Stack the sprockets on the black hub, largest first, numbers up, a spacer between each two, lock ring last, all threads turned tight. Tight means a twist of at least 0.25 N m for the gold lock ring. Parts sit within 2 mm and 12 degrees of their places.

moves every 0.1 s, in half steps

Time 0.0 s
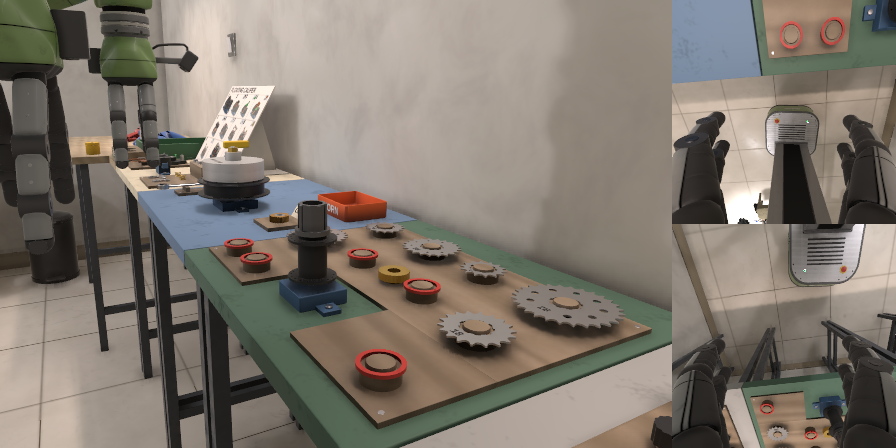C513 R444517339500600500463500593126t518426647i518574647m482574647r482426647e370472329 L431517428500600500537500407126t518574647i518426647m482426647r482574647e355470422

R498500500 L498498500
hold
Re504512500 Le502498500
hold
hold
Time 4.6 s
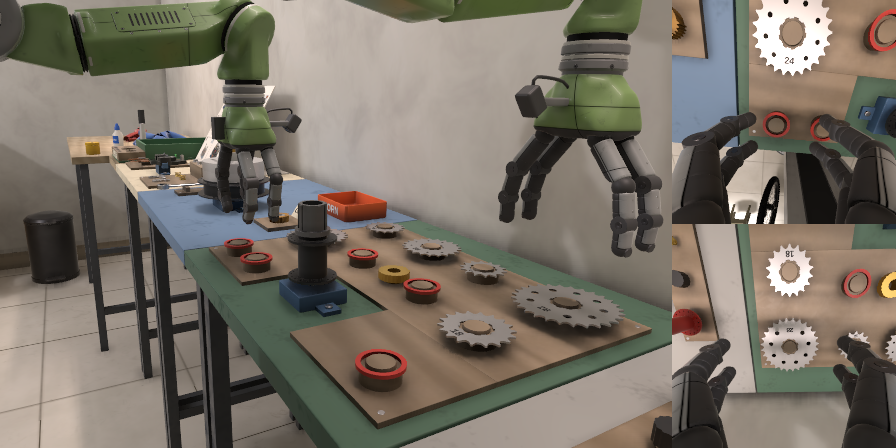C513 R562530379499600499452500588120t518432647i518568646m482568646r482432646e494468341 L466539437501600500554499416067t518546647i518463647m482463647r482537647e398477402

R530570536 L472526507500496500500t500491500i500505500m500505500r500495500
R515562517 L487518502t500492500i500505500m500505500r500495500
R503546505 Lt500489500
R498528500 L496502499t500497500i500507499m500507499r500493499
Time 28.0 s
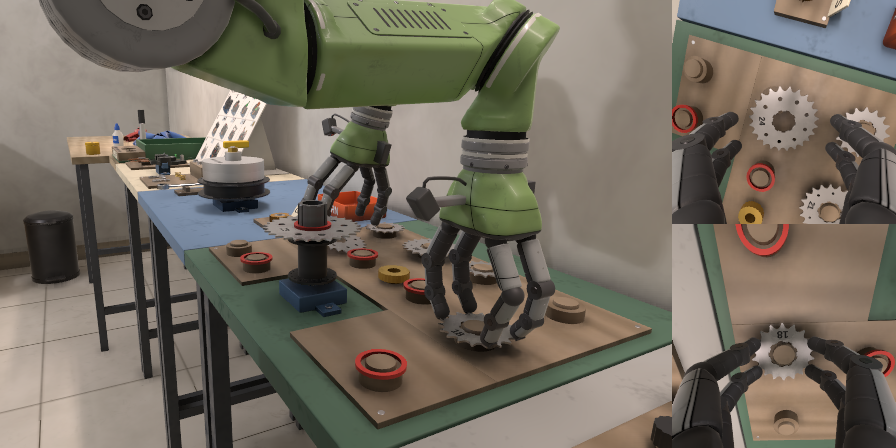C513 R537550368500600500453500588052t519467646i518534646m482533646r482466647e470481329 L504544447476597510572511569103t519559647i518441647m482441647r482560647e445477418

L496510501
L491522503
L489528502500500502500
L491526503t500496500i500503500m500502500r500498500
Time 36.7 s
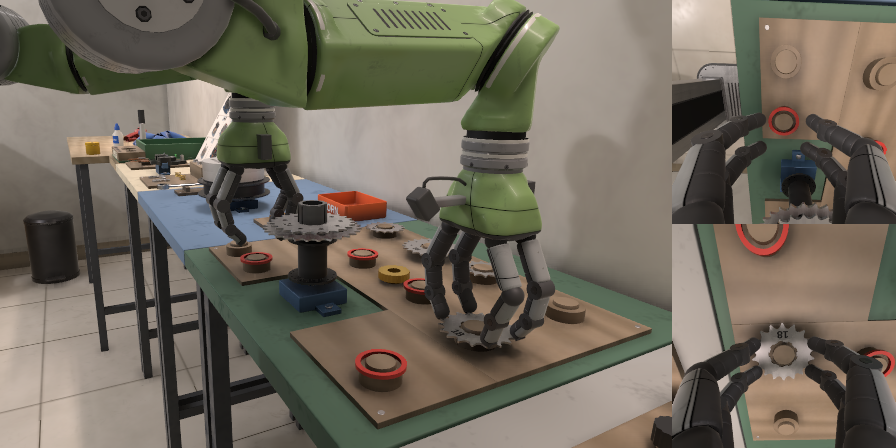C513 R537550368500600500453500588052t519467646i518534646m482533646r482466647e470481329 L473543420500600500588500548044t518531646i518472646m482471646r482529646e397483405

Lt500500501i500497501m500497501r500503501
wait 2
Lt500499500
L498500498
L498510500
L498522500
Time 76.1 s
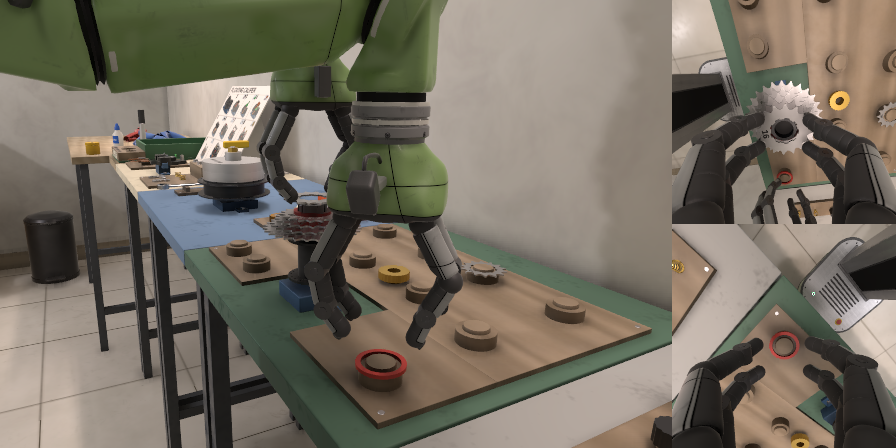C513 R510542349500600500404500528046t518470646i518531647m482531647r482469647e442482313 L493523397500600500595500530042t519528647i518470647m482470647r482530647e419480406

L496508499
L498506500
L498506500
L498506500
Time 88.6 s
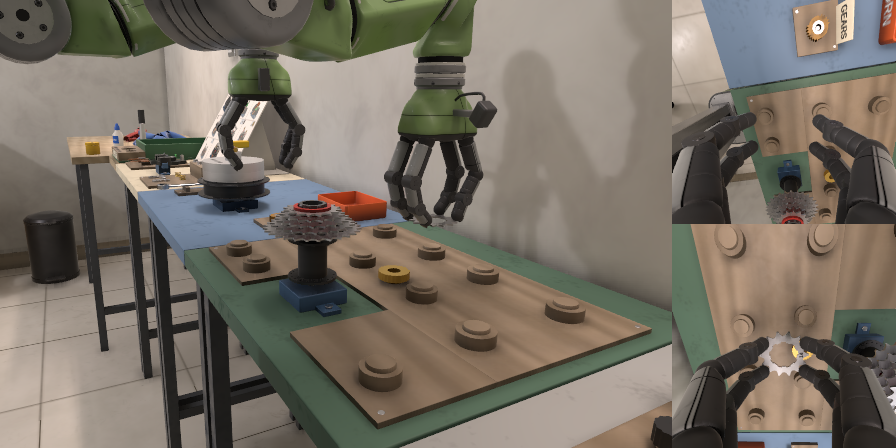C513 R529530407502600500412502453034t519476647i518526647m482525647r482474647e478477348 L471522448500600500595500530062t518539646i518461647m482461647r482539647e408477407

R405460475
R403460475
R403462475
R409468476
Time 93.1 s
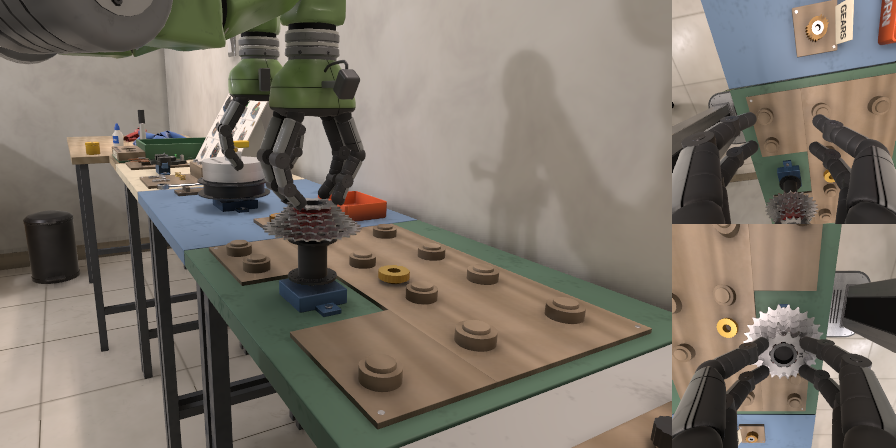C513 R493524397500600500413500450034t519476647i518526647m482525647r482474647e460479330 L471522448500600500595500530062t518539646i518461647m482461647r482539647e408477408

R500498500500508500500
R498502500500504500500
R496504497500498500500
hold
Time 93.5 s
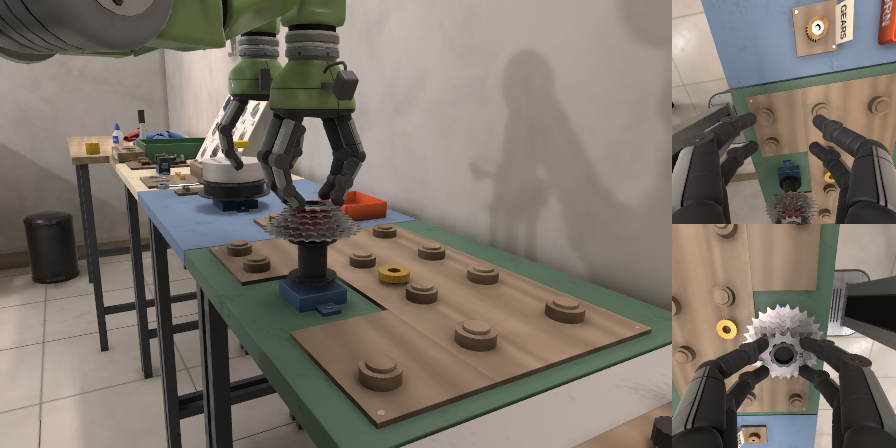C513 R493525397500600499412500452034t519476647i518526647m482525647r482474647e460479330 L471522448500600500595500530062t518539646i518461647m482461647r482539647e408477408

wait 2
Rt500511497i500483495m500483495r500518495
Rt500503498i500493497m500493497r500507497
R498502500t499493499i500504499m500505499r500496499
Rt499490500i500509500m500509500r500492500
Rt499489500i500510500m500511500r500491500
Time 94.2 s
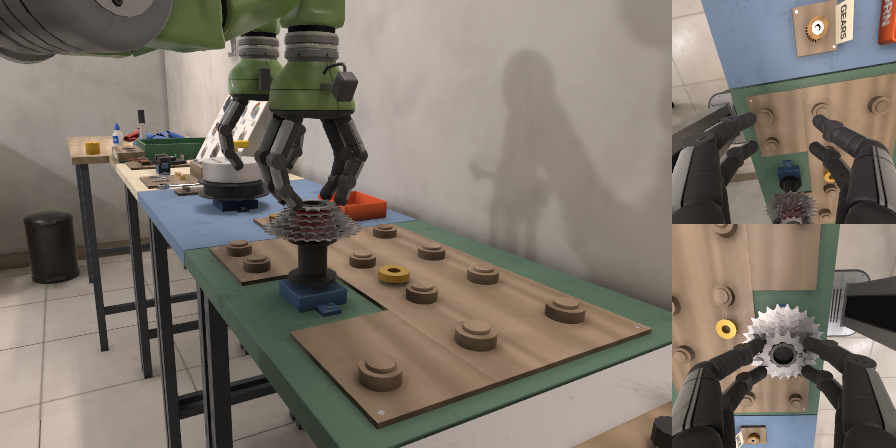C513 R493525397500600499412500452046t518469646i518531646m482530646r482469647e460479330 L471522448500600500595500530062t518539646i518461647m482461647r482539647e408477408

Rm500507500r500492500
Rt500498500i500502500m500502500r500497500
hold
R498498498r500501500
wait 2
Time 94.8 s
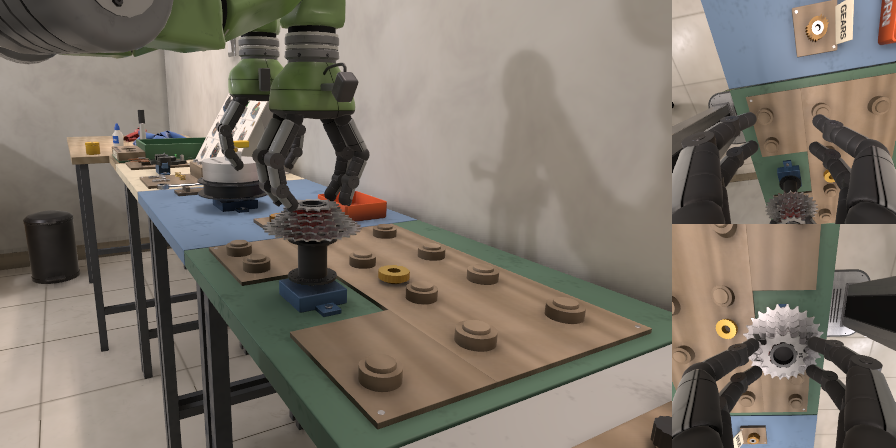C513 R493525397500600499412500452054t518465646i518534646m482534646r482465647e460479330 L471522448500600500595500530062t518539646i518461647m482461647r482539647e408477408

R498492498502492500500t500501500
R502484500502482500500t500502500i500497500m500498500r500503500
R511478504500472500500t500504500i500495500m500495500r500505500
R525480510498466500500t500504500i500495500r500505500
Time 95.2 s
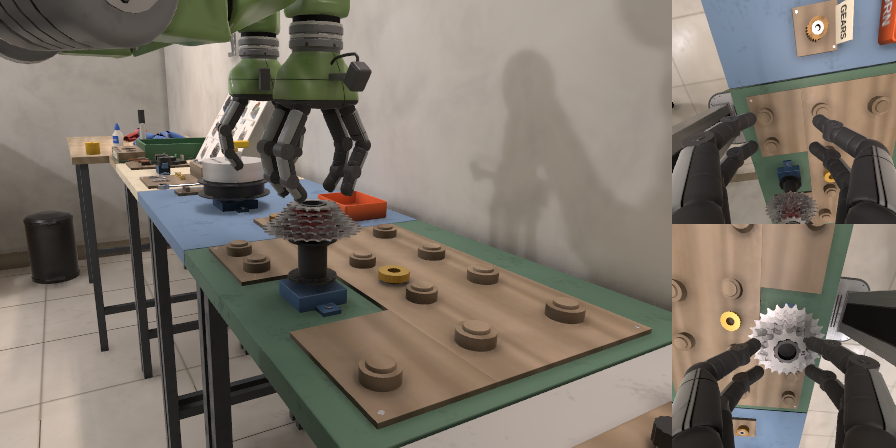C513 R495522398500600500421500439048t518468646i518531647m482532646r482468647e460478331 L471522448500600500595500530062t518539646i518461647m482461647r482539647e408477408

R546486518500464500500t500504500m500496500r500504500
R562492527500462500500t500503500i500495499m500495499r500505499
R574500531500462498500t500501500i500499500m500499500r500501500
R573510533500462498500t500503499i500495499m500496499r500505499
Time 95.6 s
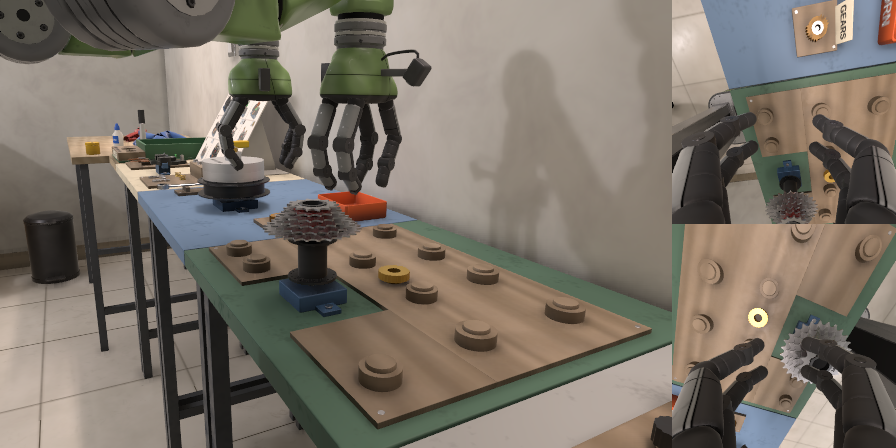C513 R509521404500600499440499420041t518471646i518528646m482528646r482472646e467477340 L471522448500600500595500530062t518539646i518461647m482461647r482539647e408477407

R566528528500462498500t500500501i500501501m500501501r500499501
R555546524502464498500t500500501
R540562515502470498500
R525568508502478498500i500501500r500499500
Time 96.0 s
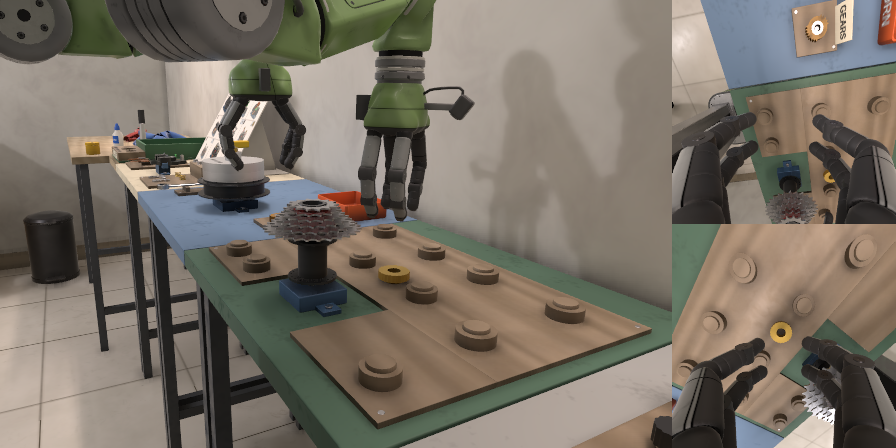C513 R519532409500600499462499408041t518471647i518528647m482528647r482472647e474479347 L471522448500600500595500530062t518539646i518461647m482461647r482539647e408477407

R511568504
R506562501
R500546498500500498500
R498528498
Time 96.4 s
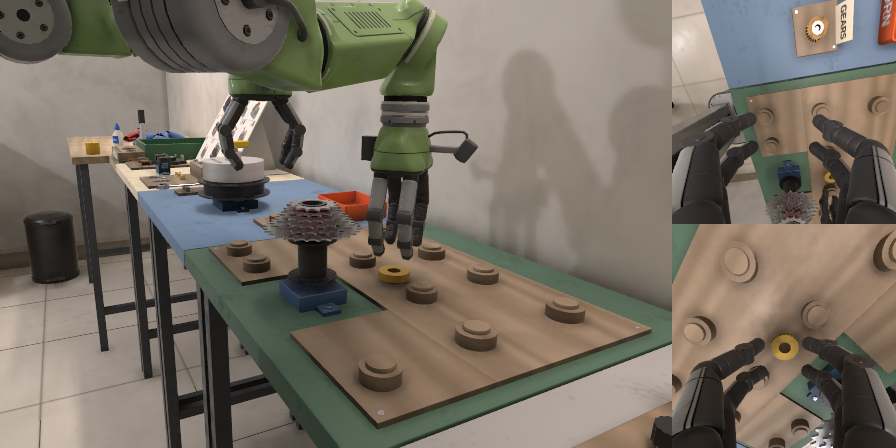C513 R521543410500600499464499407041t518471647i518528647m482528647r482471647e475481348 L471522448500600500595500530062t518539646i518461647m482461647r482539647e408477407

hold
hold
hold
hold
hold
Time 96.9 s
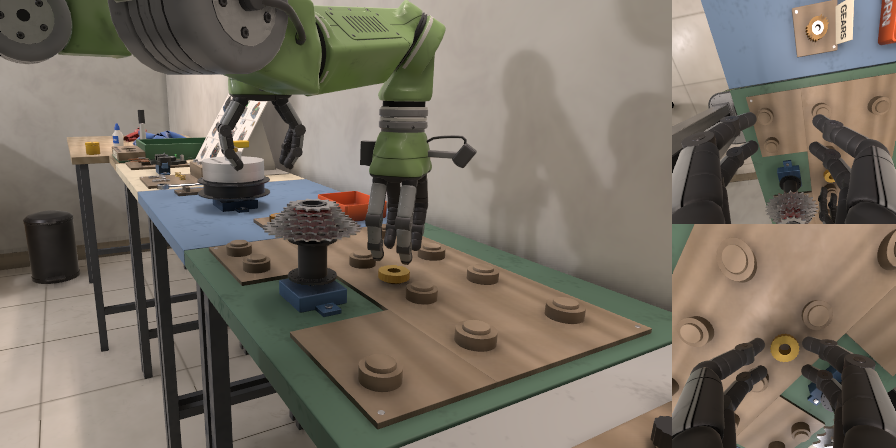C513 R521544410500600499464500407041t518471647i518528647m482528647r482471647e475481348 L471522448500600500595500530062t518539646i518461647m482461647r482539647e408477407

R496512499500494500500
R494524499500486500500
R494530497500486500500
R496528497502492500500t500504500i500497500m500497500r500503500
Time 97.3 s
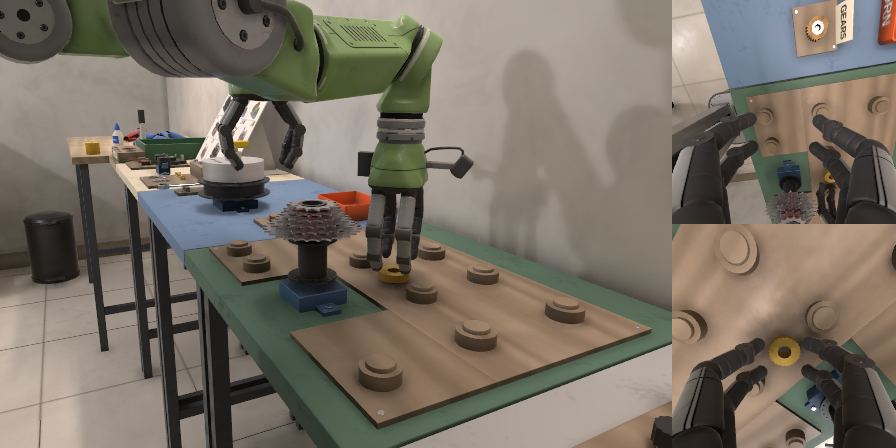C513 R520548410500600499470499405041t518471647i518528647m482528647r482471647e475482348 L471522448500600500595500530062t518539646i518461647m482461647r482539647e408477407

R496522497t500509500i500491500m500491500r500509500
R498514498t500513500i500488500m500487500r500512500
Rt500508500i500488500m500488500r500512500
Rt500504498i500495498m500495498r500505498
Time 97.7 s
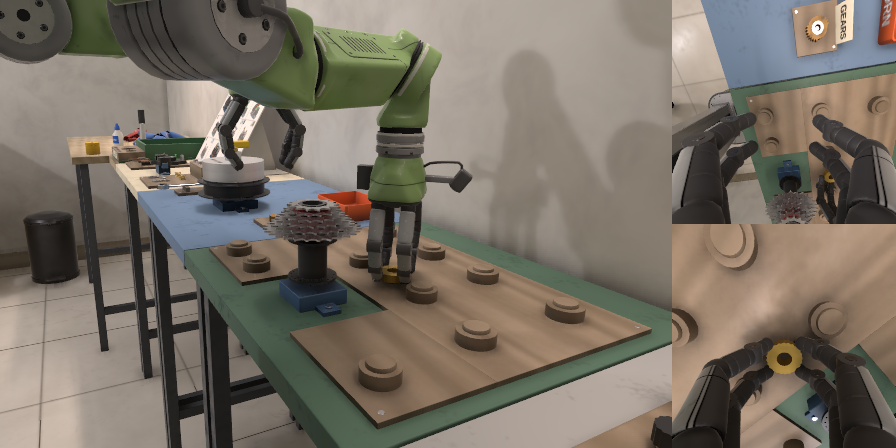C513 R520552410500600500472500404024t518481648i518520648m482520648r482480647e475482348 L471522448500600500595500530062t518539646i518461647m482461647r482539647e408477407

Rt500507497i500490496m500491496r500509496
Rt500511495i500485493m500485493r500515493
hold
hold
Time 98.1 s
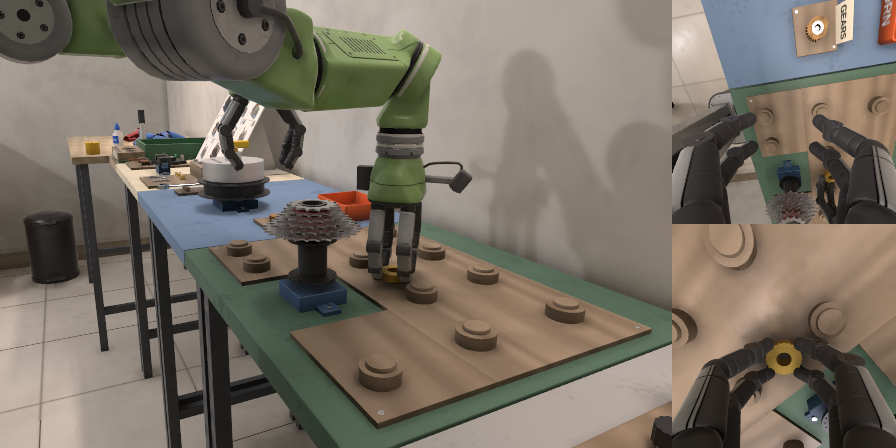C513 R520552410500600500472500404021t519482646i518518646m482518646r482482646e475482348 L471522448500600500595500530062t518539646i518461647m482461647r482539647e408477407

R498486500500498500500i500487495m500487495
R498470500
R496444497500496498500
R491422494500494500500
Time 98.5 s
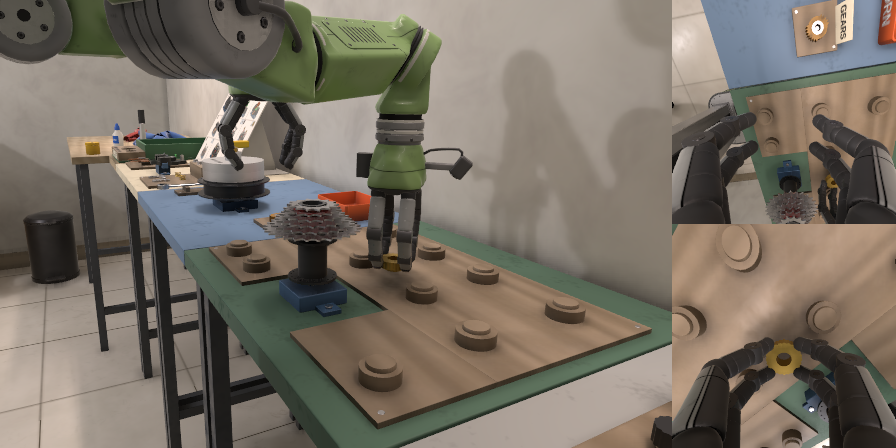C513 R520546410500600500474500403021t519482646i518518646m482518646r482482646e474482347 L471522448500600500595500530062t518539646i518461647m482461647r482539647e408477407

R479408490500494500500
R466404484500496500500e488494490
R448414475498496500500e477500480
R430430468498494502500e469496470 Le502500500
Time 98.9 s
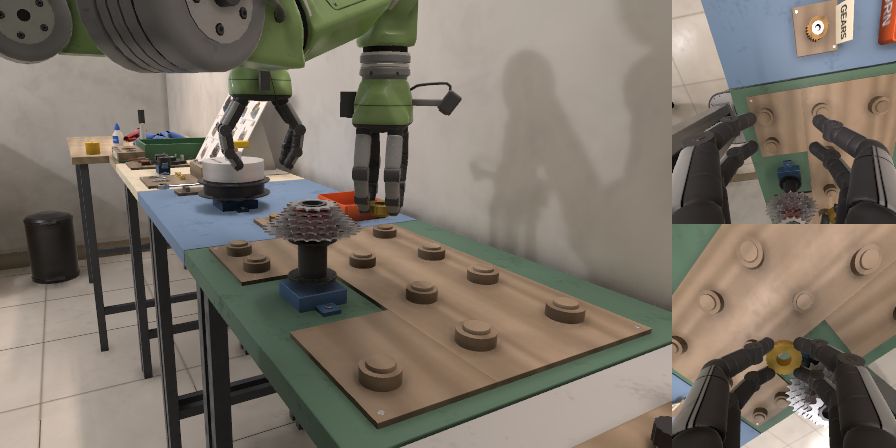C513 R515529407501600501477501403021t519482646i518518646m482518646r482482646e470481343 L471522448500600500595500530062t518539646i518461647m482461647r482539647e408477407

R421452462498494502500
R421468462498494502500
R430486468500494502500
R446496474500494502500
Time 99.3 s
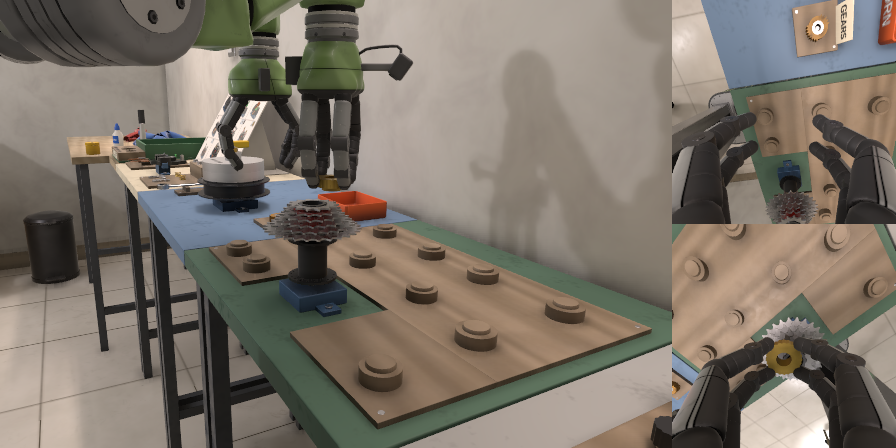C513 R497519399501600500482501402021t519482646i518518646m482518646r482482646e462480334 L471522448500600500595500530062t518539646i518461647m482461647r482539647e408477407

R468508484
R487514494498498502500
R496510499500498502500
hold
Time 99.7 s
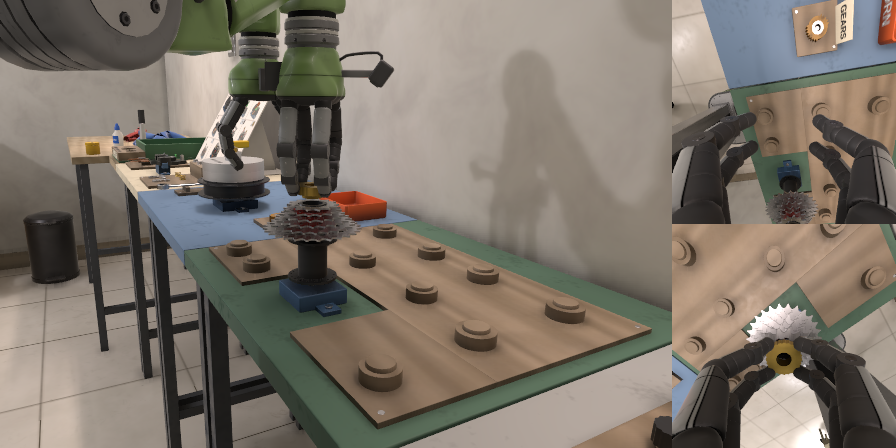C513 R493522397500600500484500401021t519482646i518518646m482518646r482482646e460481331 L471522448500600500595500530062t518539646i518461647m482461647r482539647e408477408

hold
hold
hold
hold
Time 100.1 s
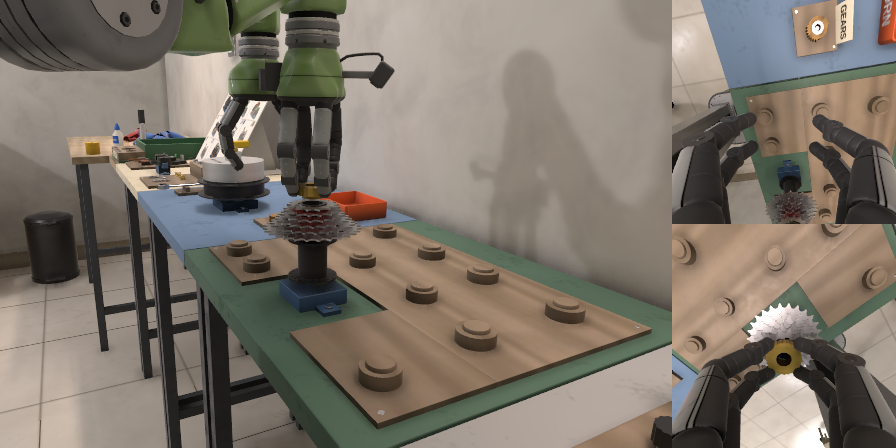C513 R493521398500600500484500401021t519482646i518518646m482518646r482482646e460481331 L471522448500600500595500530062t518539646i518461647m482461647r482539647e408477407

hold
R498504498
R499506496t499510496i501486495m501487495r501513495
R499506496
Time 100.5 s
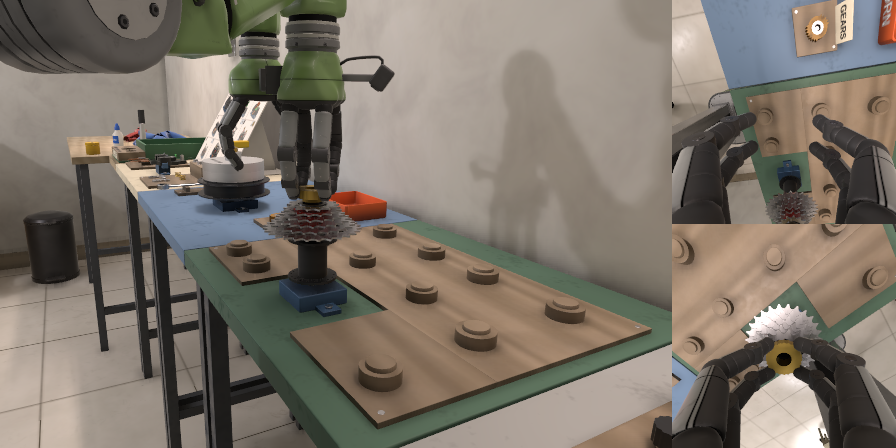C513 R493522397500600500484500401021t519482646i518518646m482518646r482482646e460482331 L471522448500600500595500530062t518539646i518461647m482461647r482539647e408477408

R498506498
R498508498
R498508498i501486494m501487495r501513495
Ri501486495m501487495r501513496
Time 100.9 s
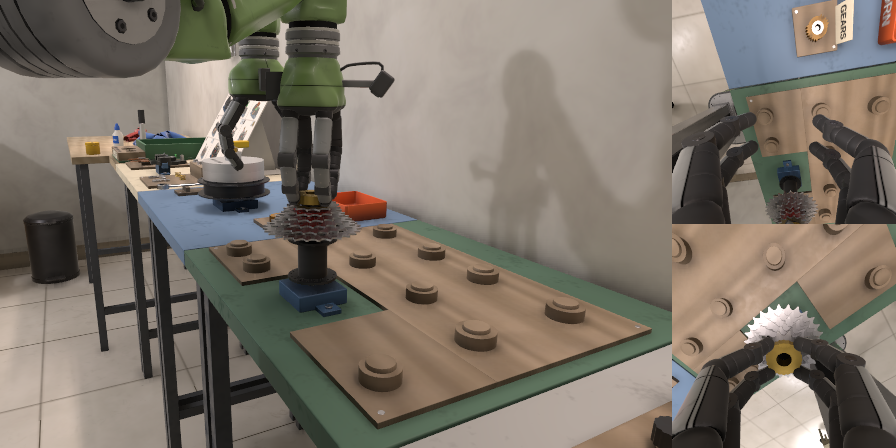C513 R493524397500600500484500401020t519482646i518518646m482518646r482482645e460482331 L471522448500600500595500530062t518539646i518461647m482461647r482539647e408477407

Ri501486495m501487495r501512496
Ri501486495m501487495r501512496
Ri501486495m501487495r501513495
R498502498500506500500i501486495m501487496r501513496
R498502498500528500500i501486495m501487496r501513496
R498500498500556500500i501486495m501487495r501513496
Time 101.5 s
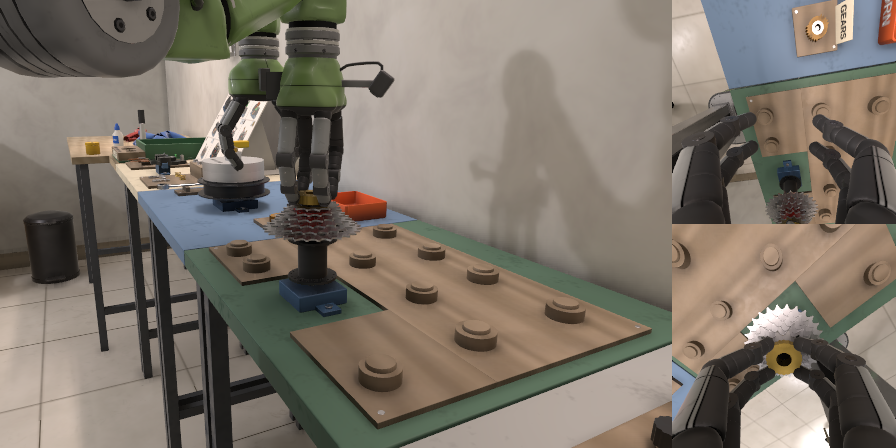C513 R493524397500600500476500403021t519482646i518518646m482518646r482482646e460482331 L471522448500600500595500530062t518539646i518461647m482461647r482539647e408477408

R498502498500584500500i501486495m501487495r501512496
R498502498500602500500i502486495m502487495r502513495
R498500498500608500500i502486495m502487495r502512495
R498500498500608500500i502486495m502487495r502512495
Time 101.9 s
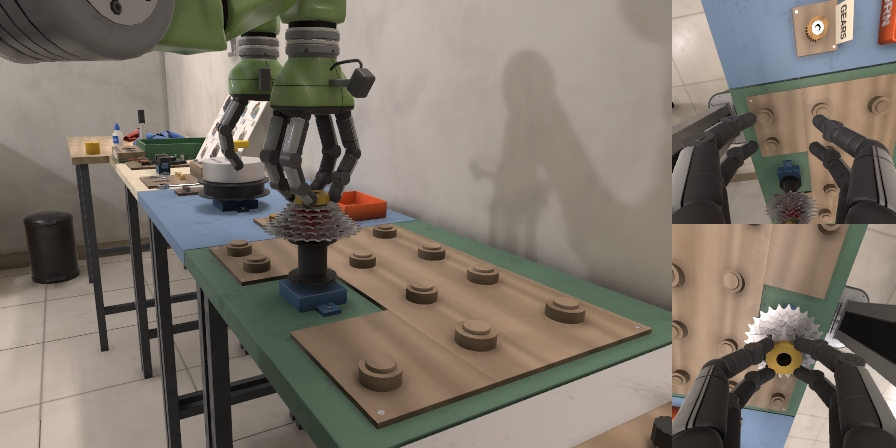C513 R493524397500600500420500440020t519482646i518518646m482518646r482482646e460479330 L471522448500600500595500530062t518539646i518461647m482461647r482539647e408477408

R498502498500608500500i502486495m502487496r502512496
R498500498500608500500i502486495m502487495r502512496
R498500498500608500500i502486495m502487495r502512496
R498500498500608500500i502487495m502487496r502513496
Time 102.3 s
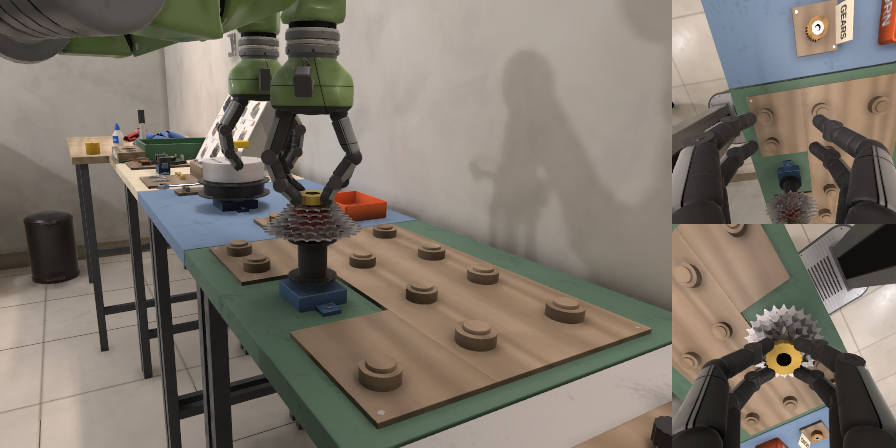C513 R493524397501600500401501515021t519482646i518518646m482518646r482482645e459476330 L471522448500600500595500530062t518539646i518461647m482461647r482539647e408477408

R498500498500608500500i502486495m502487496r502513496
R498500498500608500500i502486495m502487496r502513496
R498500498500608500500i502486495m502487495r502512496
R498500498500608500500i502486495m502487495r502512495
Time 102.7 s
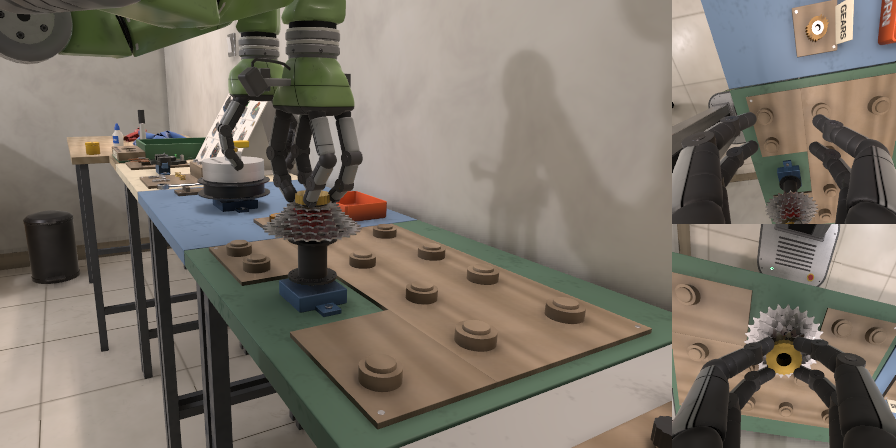C513 R493524397500600499441501581020t519482646i518518646m482518646r482482646e459472329 L471522448500600500595500530062t518539646i518461647m482461647r482539647e408477408

R498500498500608500500i502486495m502487495r502512495
R498500498500608500500i502486495m502487495r502512495
R498500498500608498500i502486495m502487495r502512496
R498500498500608498500i502486495m502487495r502512496
